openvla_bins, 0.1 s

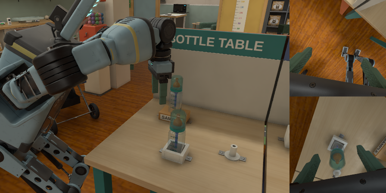R 46 -6 749, 1 91 41, -21 -40 89, 82. L -68 -185 1305, -1 92 40, -5 40 -91, 110. Base. Camera 540, 1 -92 -40

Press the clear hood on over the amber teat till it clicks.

done
